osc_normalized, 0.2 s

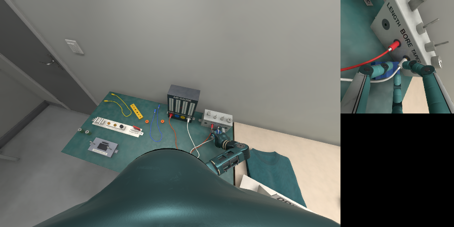R 410 -372 852, 76 -26 -59, -3 -93 37, 27, tips 0 -21 153, 20 11 153, -20 11 153. Base. Camera 101 -5 1598, 55 -4 -83, -7 -100 0

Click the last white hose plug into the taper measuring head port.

[0.001, -0.001, -0.004, -0.004, -0.002, 0.003, 0.67, 0.000, 0.000, 0.000, -0.007, -0.002, -0.002, 0.000, 0.000, 0.000, 0.000, 0.000, 0.000]
